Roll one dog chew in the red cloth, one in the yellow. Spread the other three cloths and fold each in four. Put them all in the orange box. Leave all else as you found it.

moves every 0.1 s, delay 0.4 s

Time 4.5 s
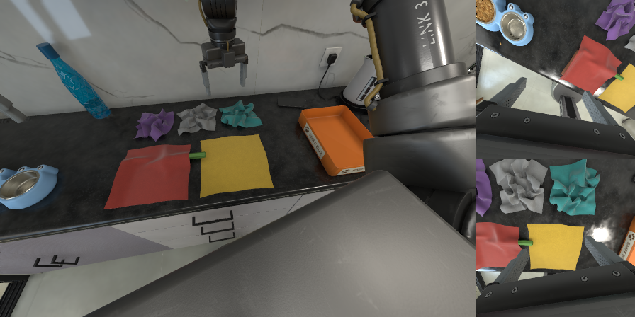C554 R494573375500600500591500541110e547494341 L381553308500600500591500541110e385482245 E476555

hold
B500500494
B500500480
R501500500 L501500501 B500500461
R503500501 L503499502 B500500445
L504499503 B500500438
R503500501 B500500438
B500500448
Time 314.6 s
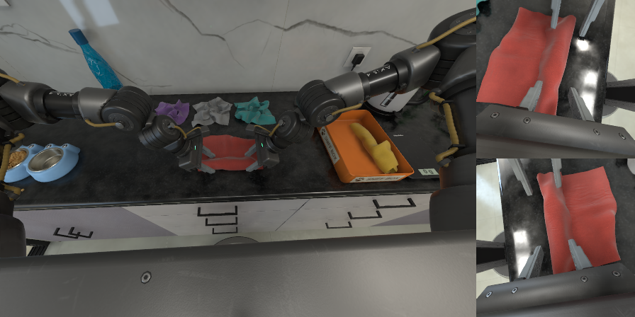C556 R512622329450586506495490599050e602532330 L482622328550586511505510401051e388546316 E497556

R495507501 L505508501
R497506501 L504506501
hold
hold
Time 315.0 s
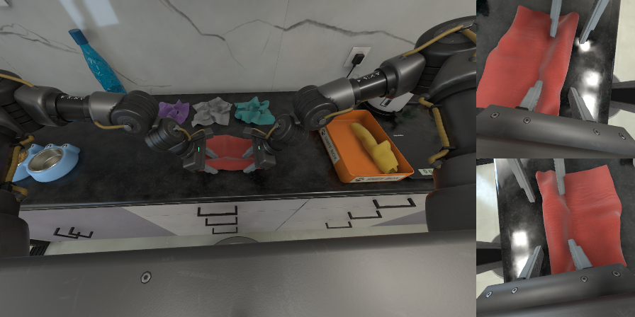C556 R510625330449586506494490599050e600535332 L484625329550586512505511401051e390549317 E497556

hold
R499500500500500500496 L500500499500500500496
R499500499
R500500499 L500500499500500501496
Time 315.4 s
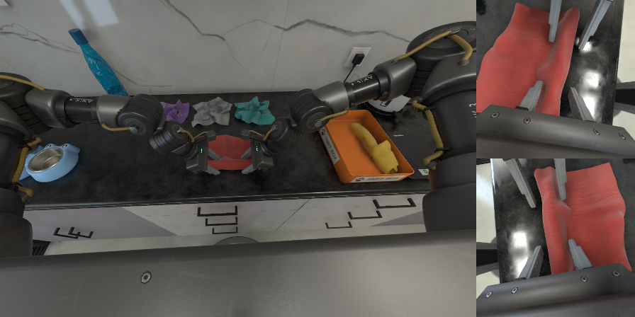C556 R509627330449586506494490599050e599537332 L485627330550586512505511401051e391550318 E497556

hold
R501500500500500500496 L500500499500501500496
R500500499
R500500498500500500496 L500500499500500500496
L500500499
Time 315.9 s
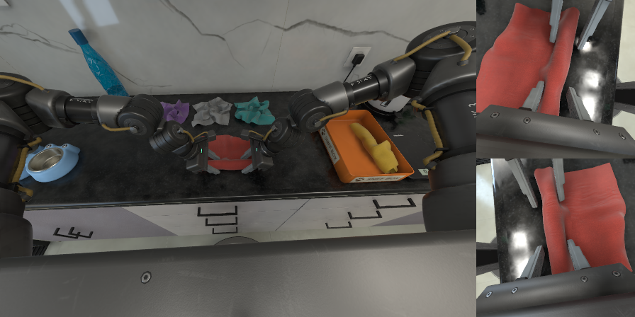C556 R509627330449586506494490599046e599537332 L485627329549586512505511401045e392550318 E497556

R500500499500500500496 L500500498500500500496
hold
R500500500500500500497
hold
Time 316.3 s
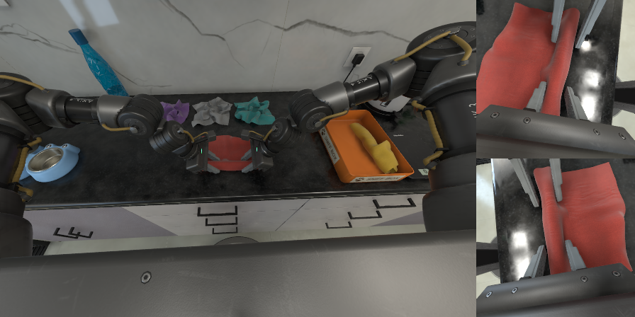C556 R509627329449586506494490599038e599537332 L485627329549586512505511401037e392550318 E497556

hold
R500499499500500500496 L500500500500500500496
Re498495500
R500500500500500500496 L500500500500500500496
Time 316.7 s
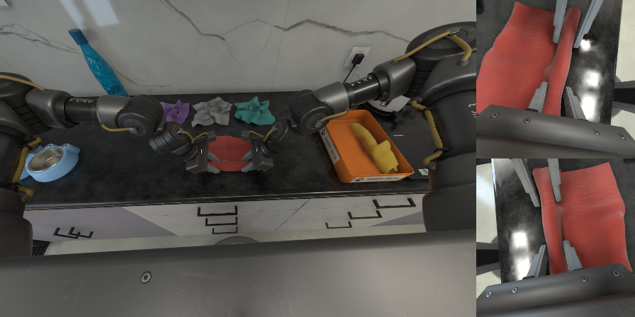C556 R509627329449586506494490599031e599537332 L485627329549586512505511401033e391550318 E497556

hold
R500500500500500500496 L500500500500500500496
hold
hold
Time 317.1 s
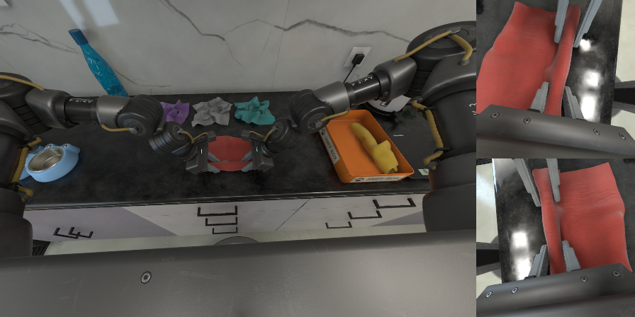C556 R509626329449586506495490599027e598536332 L485627329549586512505511401027e391550318 E497556

hold
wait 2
R500500499496500499500 L500499501496499500500
R500499500491500499500 L500499501491499500500
R500499500488500499500 L500498501488499499500
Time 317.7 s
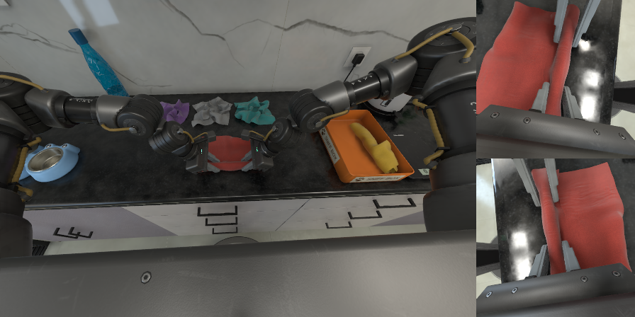C556 R509626330449586506495490599026e598536332 L485627329549586512504511401026e391550318 E497556

R500499500486500499500 L501498501486499499500
R500498500485500499500 L501497501485499499500
R500498500485500499500 L500497502485499499500e505495503
R500498500485500499500 L500497502485499499500
R500498500484500499500 L500498501485499499500
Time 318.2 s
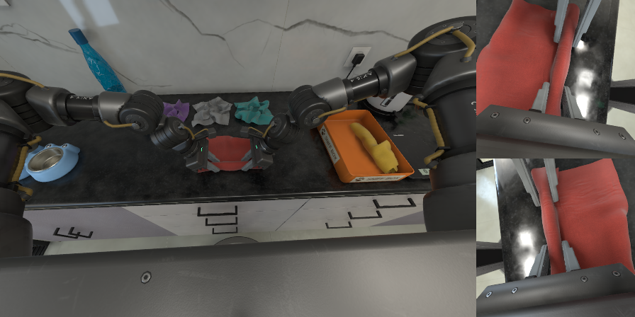C556 R509626330450587497495501600026e598535332 L485626329550587501505499400026e392549318 E497556

R500497500484499500500 L500498501484499500500
R500496501484499500500 L500497502484499500500
R500497500484500500500 L501497502484500499500
R500497500483500499500 L501498501484500499500
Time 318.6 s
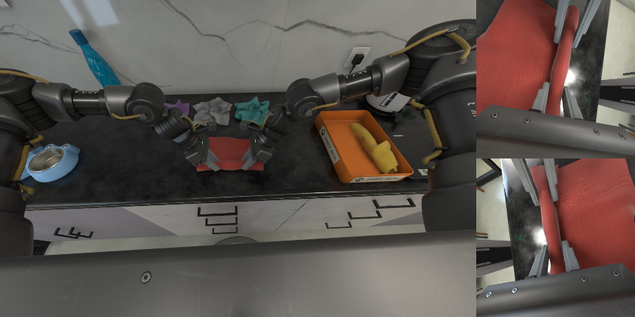C556 R509626330452585479496521598026e597537333 L485626329551585484505478402026e394549319 E497556

R499497500483500499500 L500498501484499499500
R499497500484499499500 L500498501484499500500
R499498500483500500500 L500499501483499500500
R500498501483500500500 L500499501482500500500
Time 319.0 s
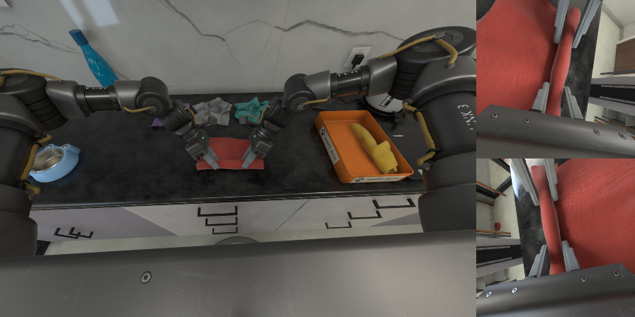C556 R509625330452579461496542591026e595540334 L485625329552578466504458409026e398551321 E497556

R500498501482500500500 L500499502482500499500
R500498501482500499500 L500499502482500499500
R500498501482500499500 L500500501482499500500
R500498502483500499500 L500499502483499500500
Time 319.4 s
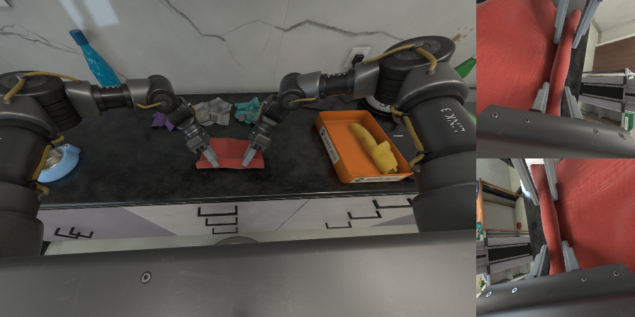C556 R509624330453568444497562578026e590545335 L485624330553568449504438421026e404553324 E497556

R500499501485500500500 L500499502486500500500
R500499500488499500500 L500500501489500500500
L500500500493500501500
hold
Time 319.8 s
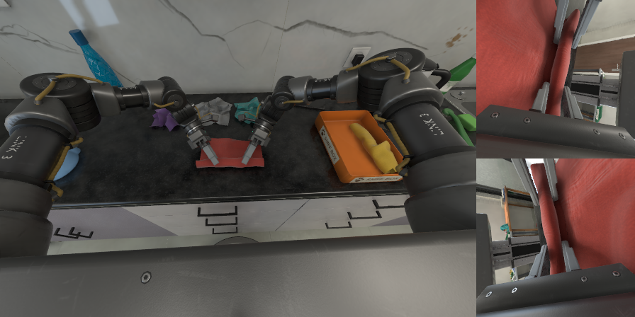C556 R509623331454554429498579561026e583550337 L485623330554553435503421439026e413556327 E497556

R499500499500500500500
hold
hold
L501500500500500500510
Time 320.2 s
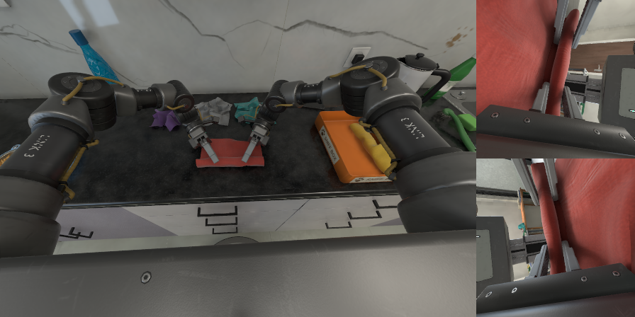C556 R509623331454544423498586550026e579553337 L485623331554543428503413450026e420556328 E497556

L501500499500501500500
L500499498501501501500
L500499499502500501500
L500499500505500501500
L499500500508500500500
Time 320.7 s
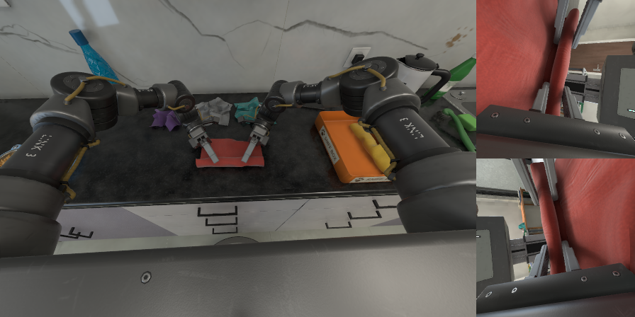C556 R509623331454544423498586550026e578553337 L485623331554543428503413450030e420556328 E497556

L498499501512500500500
L498500501513500501504
L499499501515500501500
L500500501515500501506
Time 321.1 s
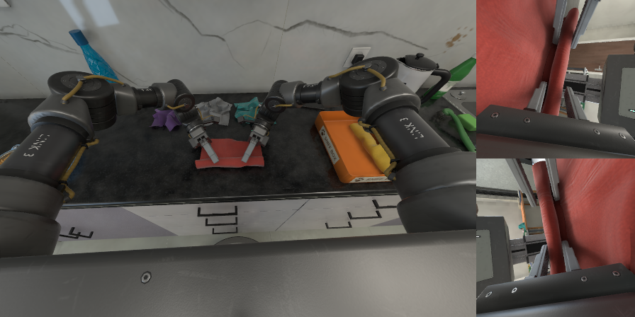C556 R509623331454544423498586550026e578553337 L485623330553547429503415447036e417555328 E497556

L499499501516500501500
L499500500517500501500e479490492
L499499500518500500500
L499500500518500500504
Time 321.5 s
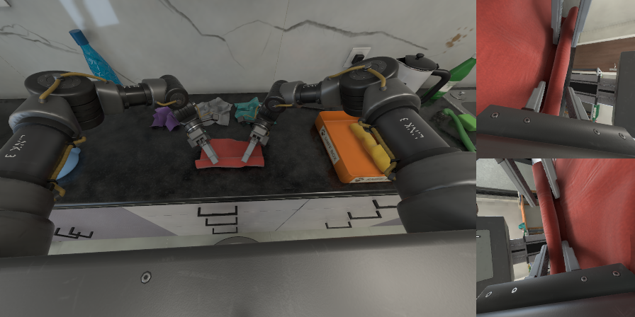C556 R509623331454544423498586550026e578553337 L485623331553559439504427432042e408554325 E497556

L500499501518500501500
L500500500518500501500
L500500500519500501500
L499501499519500501500
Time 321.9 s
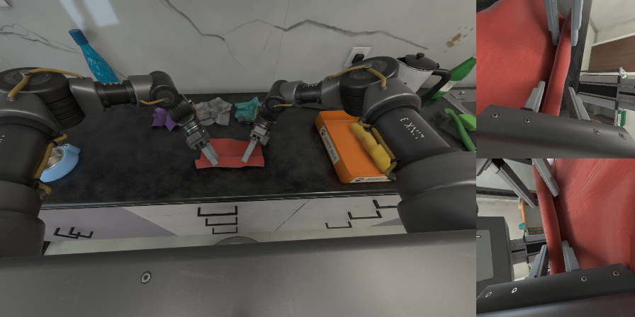C556 R509623331454544423498586550026e579553337 L484622331552572454504444417046e400550322 E497556

L500501499519500501500
L500501500519500501500
L500501500519500501500
L500501500518500501500
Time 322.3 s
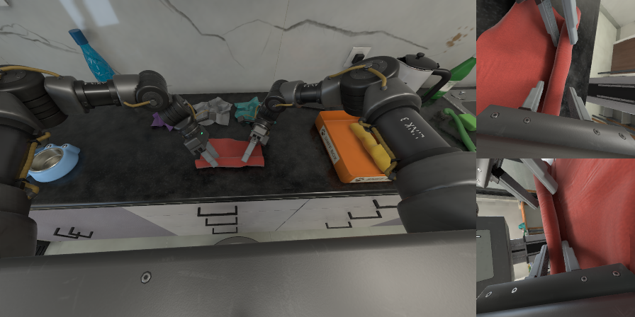C556 R509623331454544423498586550026e579553337 L484622331551582474505467406046e395548320 E497556

L501501500518500500500e495497497
L501501500517500501500
L501501500516500501500
L501501501516500501500
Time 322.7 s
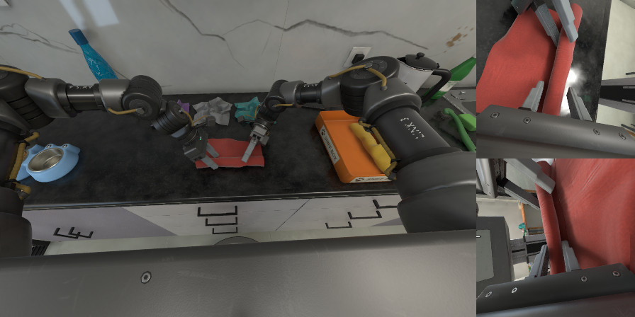C556 R509623331454544423498586550026e579553337 L484623331550587495505492400046e392547318 E497556

L501502501515500501500
L500502501514500501500
L501502501513500500500
L501502501512500500500
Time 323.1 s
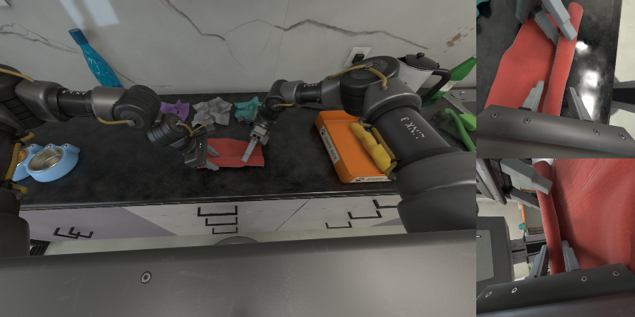C556 R509623331454544423498586550026e579553337 L485623331549586515505515401046e391547318 E497556

L501501500508500500500
hold
hold
L500500500
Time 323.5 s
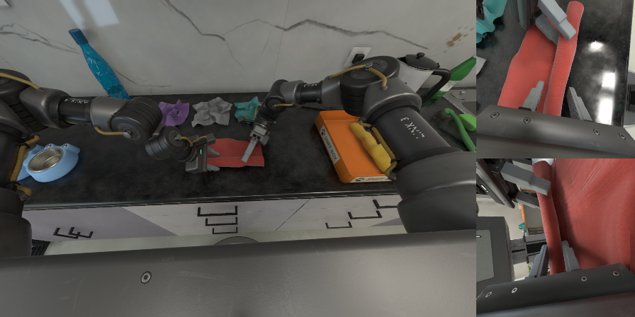C556 R509623331454544423498586550026e579553337 L485624332548582531505533406046e391550318 E497556

hold
L500500500500500500496
hold
hold
L500500500500500500496
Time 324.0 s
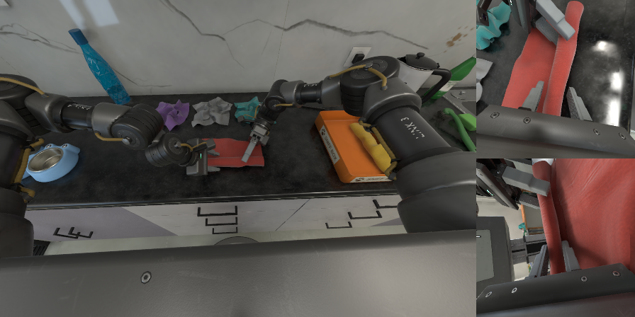C556 R509623331454544423498586550026e579553337 L485624332548580535505538408046e392551318 E497556

hold
L500500500500500500496
hold
L500500500500500500496
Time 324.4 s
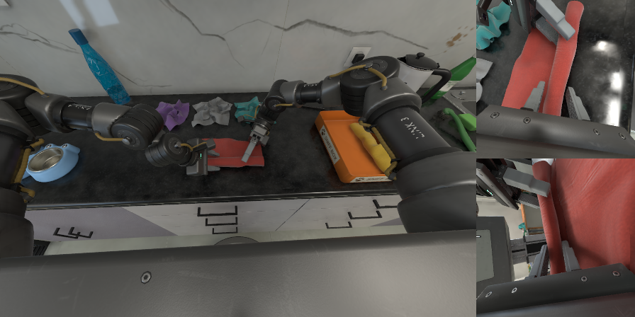C556 R509623331454544423498586550026e579553337 L485624332548580535505538408038e392551318 E497556

hold
L500500500500500500496
hold
L500499500500500500496
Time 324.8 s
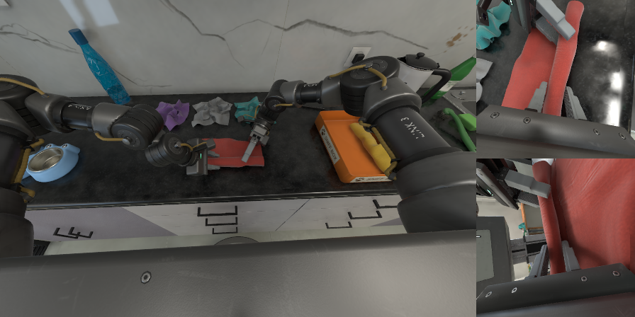C556 R509623331454544423498586550026e579553337 L485624332548580535505538408030e392551318 E497556

hold
hold
hold
hold
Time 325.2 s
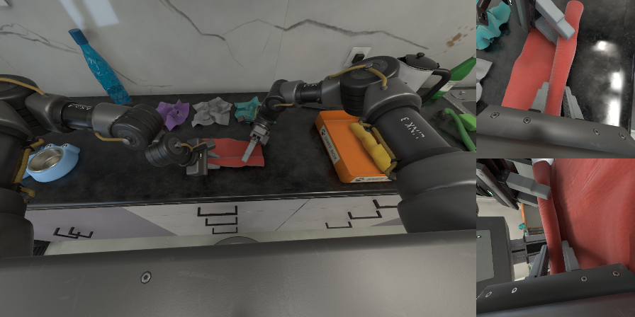C556 R509623332454544423498586550026e579553337 L485624332548580535504538407027e392551318 E497556

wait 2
R501500499500500500510
R501499499
R501499499500500501500
R501498500501500501507 L500500500500499500496
R501499500505500501500
R501500501509500500500
R501500501511500500500e512486499
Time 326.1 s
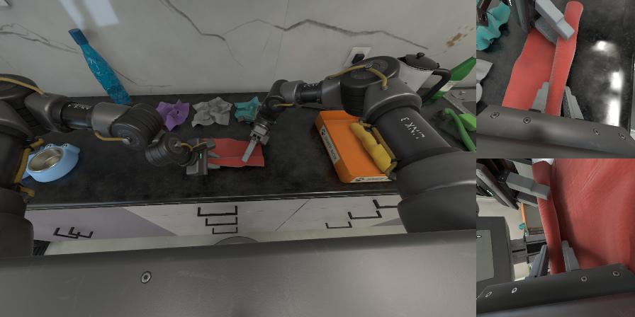C556 R509622331454543422498587550035e579553337 L485624332548580535504538408026e392551318 E497556

R501499501513500500503
R501499501515500501500
R501499501516500501500
R501499501516500501500
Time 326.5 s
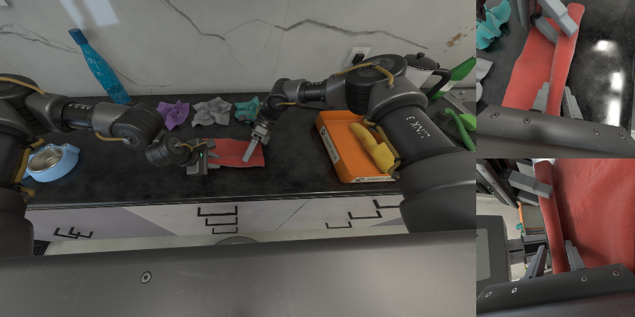C556 R509622331454549426497583556037e582550337 L485624332548580535505538408026e392551318 E497556

R500499501517500501504
R500499501517500501500
R500499500518500501500
R501499500519500501500
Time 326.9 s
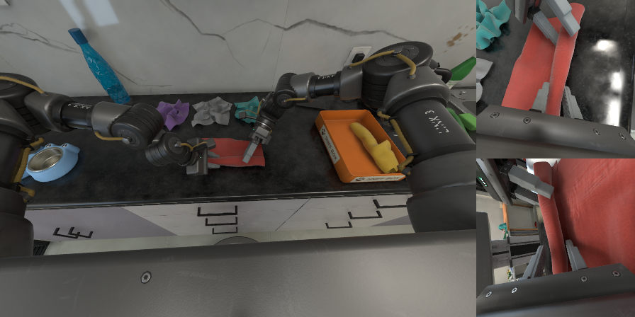C556 R510622332453562437496570572040e589544335 L485624332548580535505538408026e392551318 E497556

R501500500519500501500
R501500500519501501500e511486495
R500501500518500501503
R500500500519500501500
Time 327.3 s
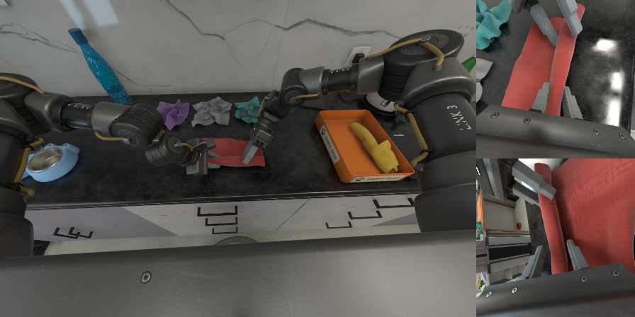C556 R510622332452574453495551586044e594539334 L485624332548580535505538408026e392551318 E497556

R500501500519500501500
R500501500518500501500
R499501500518500501500
R499501500518500501500
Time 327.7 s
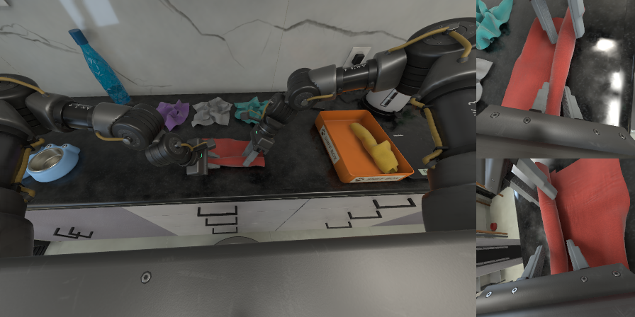C556 R510622332451583474495527596047e598535332 L485624332548580535505538407026e392551318 E497556

R499501500517500501500
R500502500517500501500e498498500
R500502500516500501500
R499501501515500500500
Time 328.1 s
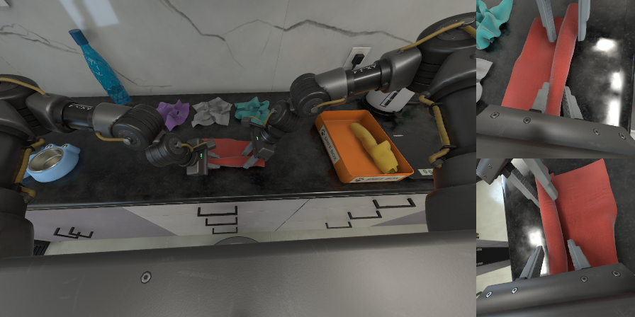C556 R510623332450586495495503600047e600533331 L485624332548580535505538408026e392551318 E497556

R498501501514501500500
R499502501513501500500
R499502501512500501500
R500501501
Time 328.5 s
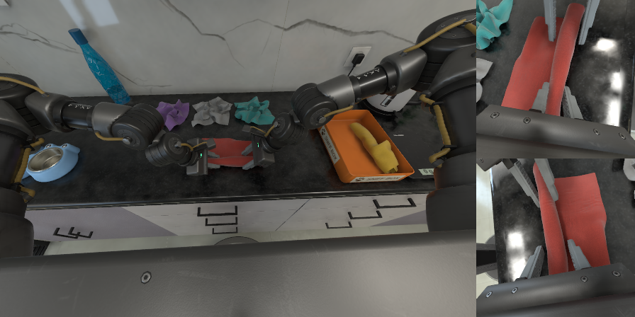C556 R509623332449585514495480598047e599533331 L485624332548580535505538408026e392551318 E497556

R500501500503500500500
hold
hold
hold
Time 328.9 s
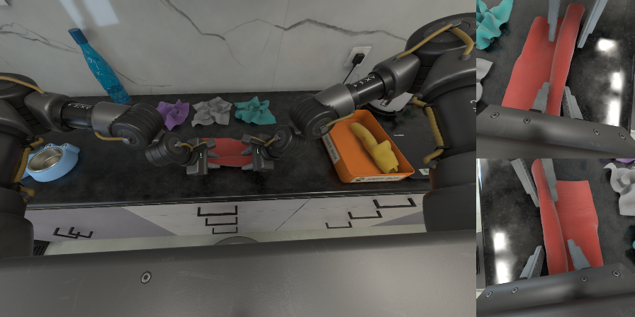C556 R509623333448581529495464593047e597536332 L485624332548580535505538408026e392551318 E497556

R500499500500500500496
hold
hold
R500500500500500500496
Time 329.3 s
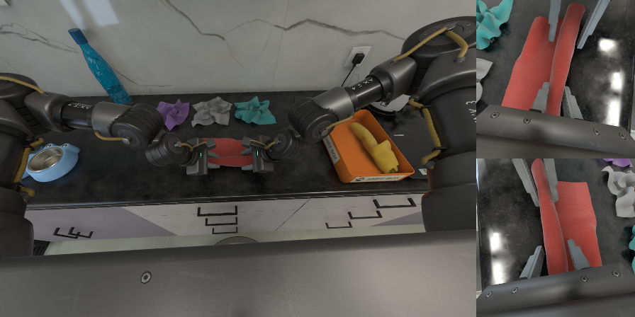C556 R509624333449580530495463593047e596535333 L485624332548580535505538408026e392551318 E497556

hold
R500500500500500500496
hold
R500500500500500500496
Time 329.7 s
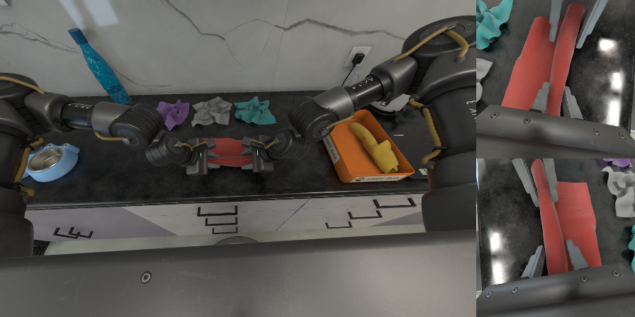C556 R509623333449580530495463593039e596535333 L485624332548580535505538408026e392551318 E497556

hold
R500500500500500500496
hold
R500500499500500500496
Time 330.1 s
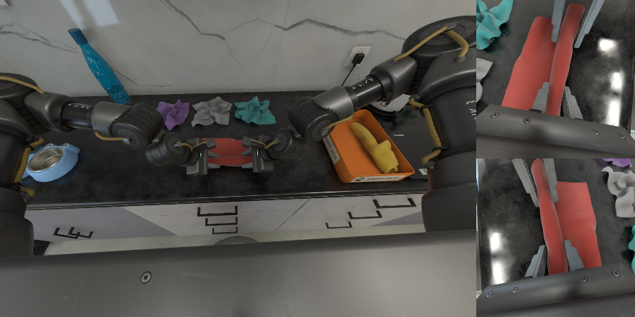C556 R509623333449580530495463593031e596535333 L485624332548580535505538408026e392551318 E497556

hold
R500500499500500500496
L500500500500500500500
hold
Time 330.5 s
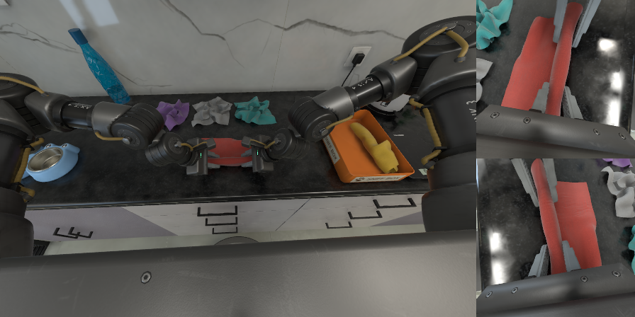C556 R509623333449580530495463593026e596535333 L485624332548580535505538407026e392551318 E497556

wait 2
R500501500497500500500 L500500500497500500500
R500502501493500500500 L500501501493500499500
R500502501489500500500 L500501501489500499500
R500503501488499500500 L499502501488500499500
R500503501487499499500 L499502501487500499500
